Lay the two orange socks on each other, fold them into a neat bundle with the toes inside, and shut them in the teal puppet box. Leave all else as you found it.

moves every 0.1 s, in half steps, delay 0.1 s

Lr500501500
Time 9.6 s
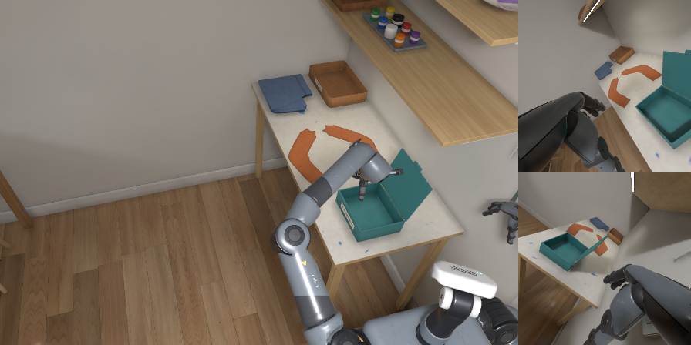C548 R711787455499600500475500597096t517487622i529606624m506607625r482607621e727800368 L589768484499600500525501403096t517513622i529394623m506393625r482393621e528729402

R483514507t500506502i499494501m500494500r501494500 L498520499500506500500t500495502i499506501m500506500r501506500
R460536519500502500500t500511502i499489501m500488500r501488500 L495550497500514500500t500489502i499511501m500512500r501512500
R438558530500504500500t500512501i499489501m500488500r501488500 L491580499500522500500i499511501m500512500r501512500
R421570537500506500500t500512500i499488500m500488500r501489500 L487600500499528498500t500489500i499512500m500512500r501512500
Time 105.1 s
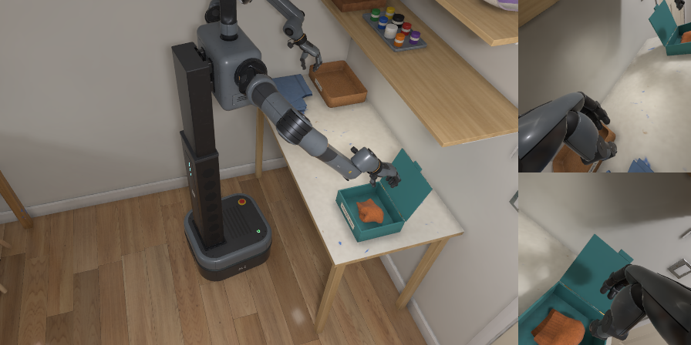C548 R631813526511599503595488529046t517515624i526577625m506577625r485575621e534716496 L571792693500600500401500516032t517478624i526429625m506429624r485429621e483694730

R535422506511500461500t500501499i500497499m500498499
R551422509514500456500t501513497i499490498m500494498
R567436513513500454500t500502500i500499500m500499500
R576454516512500457500t500509499i500496500m500497500
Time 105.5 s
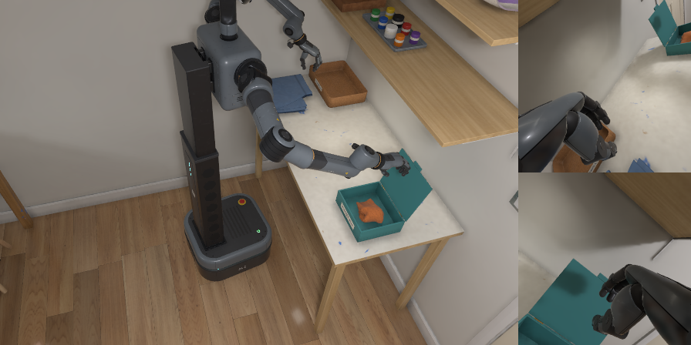C548 R641797528539591512587459526028t517525623i525568624m506570624r485572621e522731492 L571792693500600500401500516032t517478624i526429625m506429624r485429621e483694730

R577470520510500464500t499496501i500504501m500502501
R567482521506500477500
R550486518503500489500m500502500
R523492508
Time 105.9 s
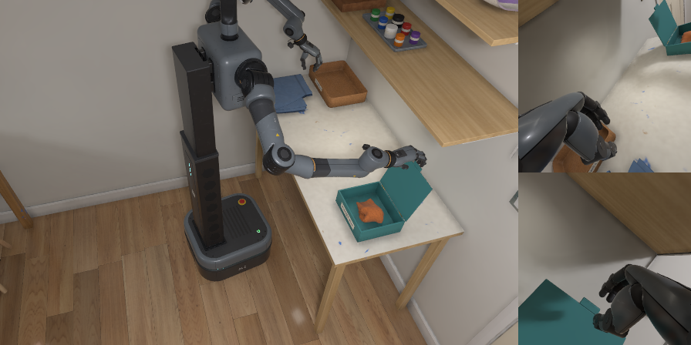C548 R657791533558580517576440523032t517523623i526571625m506571625r485572621e525755499 L571793693500600500401500516032t517478624i526429625m506429624r485429621e483694730

R504496501501500498500i500501500
hold
hold
hold
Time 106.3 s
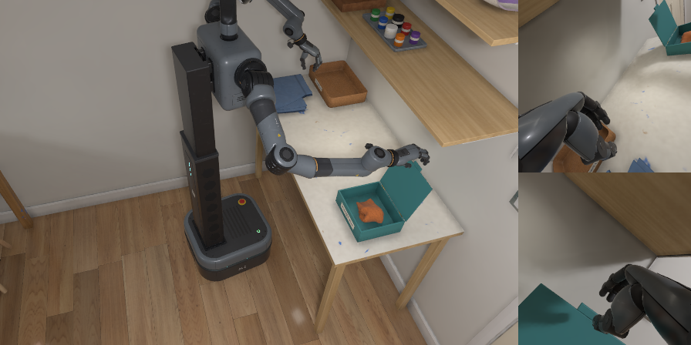C548 R659790534559579518575438523034t516522623i526572625m506572624r485572621e527757500 L571792693500600500401500516032t517478624i526429625m506429624r485429621e483694730

R527528506
R550550514
R541548512
R514536504
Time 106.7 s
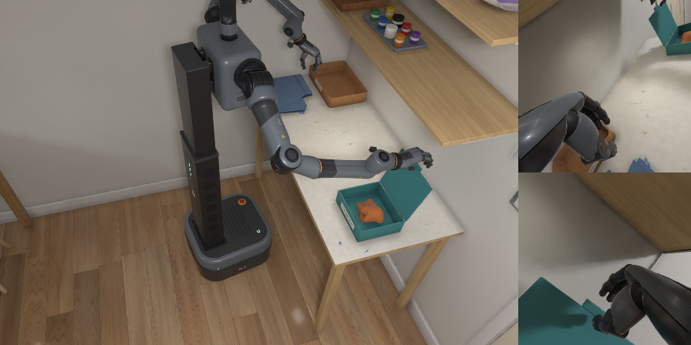C548 R665797536559579518575438523034t516522623i526572625m506572624r485572621e532761505 L571792693500600500401500516032t517478624i526429625m506429624r485429621e483694730

R493524498
R484512495i500497500m500497500r500497500
R475502493501500502500i500495500m500495500r500495500
R466496492499500504500i499494500
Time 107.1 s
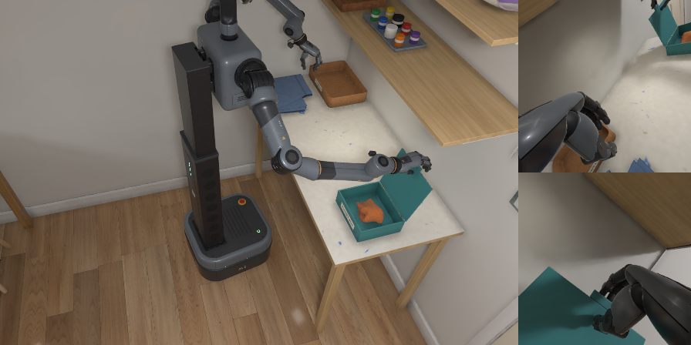C548 R664802536559579518575438523032t516522623i526571625m506571624r485571621e533765508 L571792693500600500401500516032t517478624i526429625m506429624r485429621e483694730

R455492489497500505500i500498500m500498500r500496500
R443492486497500505500t501511498i500495498m500499499r500496500
R430496484499500504500t503526493i499487496m500494498r500498500
R423500482499498504500t504537485i498480492m500490496
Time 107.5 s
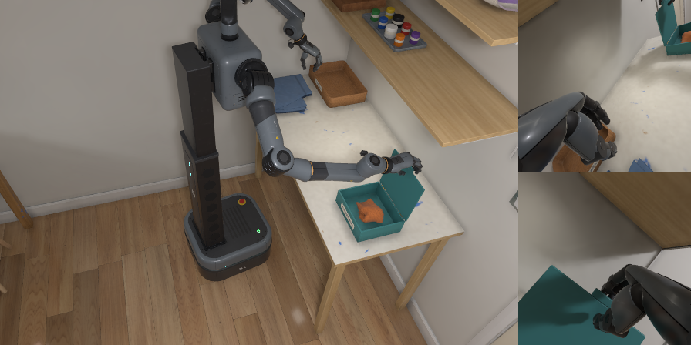C548 R653800532556581517578441523022t517527623i525565624m506567624r486565621e524761502 L571793693500600500401500516032t517478624i526429625m506429624r485429621e483694730

R418512477499498504500t504532485i498481493m500489496
R416520478499500504500t502519491m500493498r500495500
R418534477499500504500t502510497i499488497m500496500r501494500
R422546478499498504500t501505498i499493498m500498500r500496500
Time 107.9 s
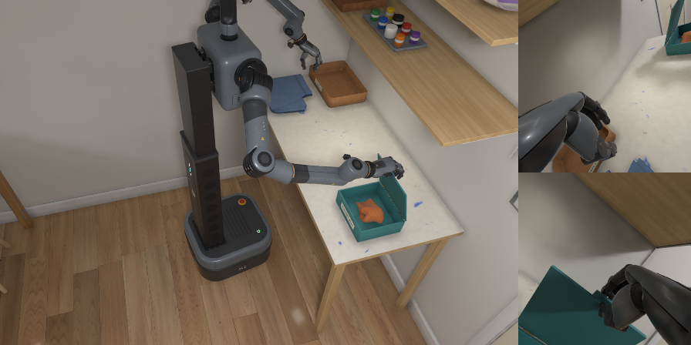C548 R635803527554583516579444524000t518543619i525559623m506560622r486563621e508758498 L571792693500600500401500516032t517478624i526429625m506429624r485429621e483694730

R428562478497500505500t501503499i500498500m500500499r500502500
R437572480498500507500i500499499m500499499
R448572480t500503498i500499499m500500499r500503500
R457568482t500504498m500499500e466538531
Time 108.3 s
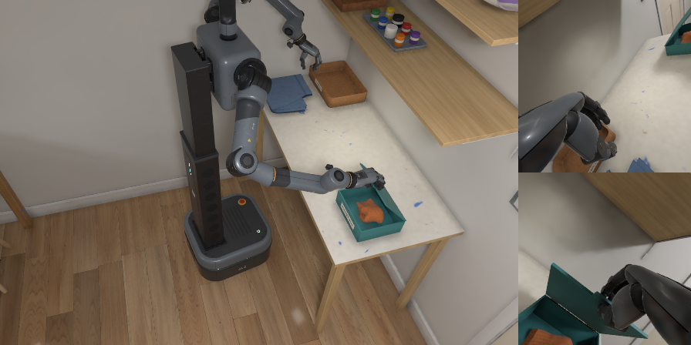C548 R620815522551585515581447525003t518541620i525560623m506560622r486563621e494762500 L571792693500600500401500516032t517478624i526429625m506429624r485429621e483694730

R466568485t500503498i500499499m500501500r500502500e476544537
R472570490t500502499i500501500m500503501r500504500e486542536
R479572492t499494501i501509501m500510501r499509500e496538535
R484572495i501507501m500507501r500504500e502536533
